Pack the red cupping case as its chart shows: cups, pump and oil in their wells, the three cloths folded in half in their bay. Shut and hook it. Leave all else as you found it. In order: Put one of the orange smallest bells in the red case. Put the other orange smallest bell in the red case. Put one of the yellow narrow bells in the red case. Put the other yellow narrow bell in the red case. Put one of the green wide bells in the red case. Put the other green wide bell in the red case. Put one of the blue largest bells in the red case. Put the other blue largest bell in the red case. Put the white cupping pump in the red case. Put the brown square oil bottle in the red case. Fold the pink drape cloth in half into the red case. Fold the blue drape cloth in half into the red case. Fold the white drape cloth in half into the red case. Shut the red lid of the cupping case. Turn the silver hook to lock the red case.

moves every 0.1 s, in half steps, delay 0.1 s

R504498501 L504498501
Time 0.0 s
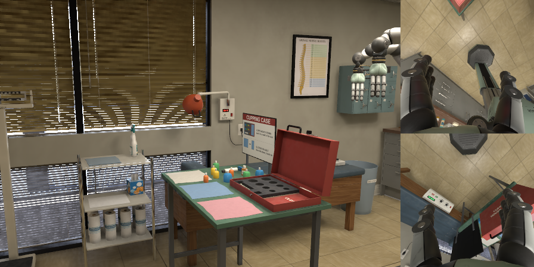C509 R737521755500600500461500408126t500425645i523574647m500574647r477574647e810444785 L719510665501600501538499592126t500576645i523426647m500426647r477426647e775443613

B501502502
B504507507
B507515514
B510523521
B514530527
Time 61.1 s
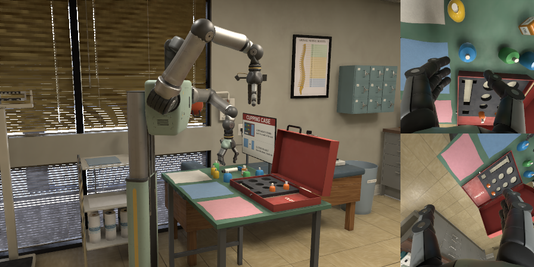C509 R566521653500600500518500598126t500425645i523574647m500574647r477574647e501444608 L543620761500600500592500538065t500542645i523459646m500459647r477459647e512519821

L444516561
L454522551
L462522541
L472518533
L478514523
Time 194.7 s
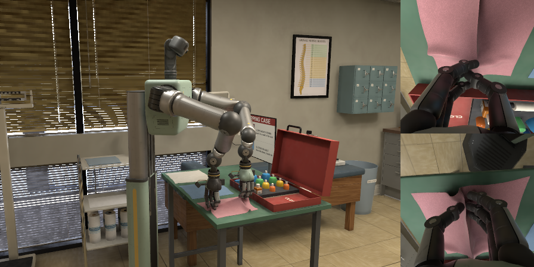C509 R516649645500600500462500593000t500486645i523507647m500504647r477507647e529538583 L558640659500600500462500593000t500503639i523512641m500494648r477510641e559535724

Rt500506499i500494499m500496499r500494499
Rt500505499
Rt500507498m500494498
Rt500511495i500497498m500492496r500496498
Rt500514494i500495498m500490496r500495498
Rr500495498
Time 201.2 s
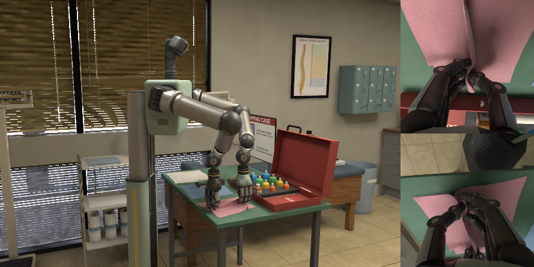C509 R516649645500600500462500592000t500488646i523497645m500505648r477497645e529537583 L556648663500600500462500593000t500510646i523500646m500493648r477500646e559540727

Lt500487494
hold
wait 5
Lt500489495i500502499m500509497r500499500
Lt500501498i500490501m500498498r500488502
Lt500519500i500472502m500486499r500474503
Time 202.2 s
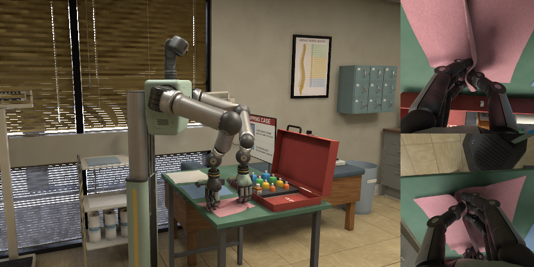C509 R516649645500600500462500592000t500488646i523497645m500505648r477497645e529537583 L556648663500600500462500593000t500509645i523500646m500492648r477500645e559540726

Lt500523500i500468501m500473499r500463502
Lt500526500r500471500
Lt500518499i500482499m500482499
Lr500492499
Lt500506500r500497500
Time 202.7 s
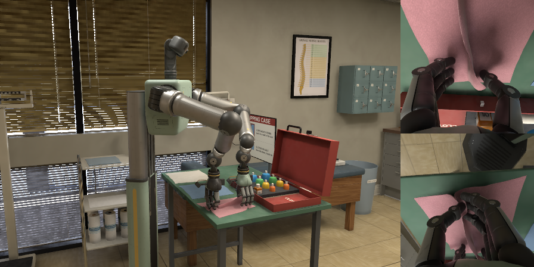C509 R516649645500600500462500592000t500488646i523497645m500505648r477497645e529537583 L556648664500600500462500593052t500535645i523467647m500466647r477465647e559540727

hold
Lt500501500
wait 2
L498502500500500502500
L498506500502500502500
hold
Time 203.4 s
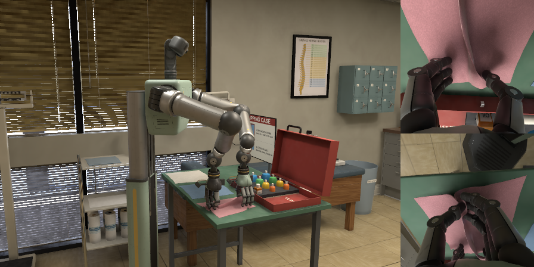C509 R516649645500600500462500593000t500488646i523497645m500505648r477497645e529537583 L556649663500600501462499593057t500538645i523464646m500463646r477464647e558540726

hold
Lr500499500
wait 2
L498502498t500504500i500495500m500496500r500495500
L499502496t500507500i500491500m500491500r500491500
L501502494t500510500i500485500m500486500r500485500
L502502491t500512500i500480500m500482500r500481500
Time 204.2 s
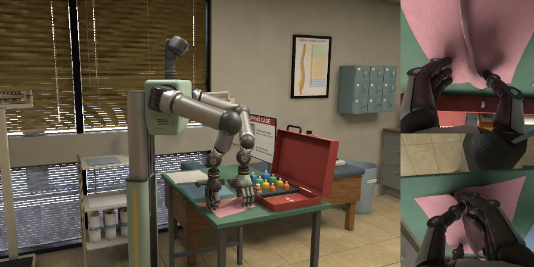C509 R516649645500600500462500592000t500488646i523497645m500505648r477497645e529538583 L556649663500600501462499593064t500542645i523461646m500460646r477461646e558540725

L502502489t500511500i500478499m500480499r500479499
L502502489i500481499m500484499r500482498
L502502489i500485499m500489499
L502502491m500502500r500499500
L502502491i500493499m500507501r500507501
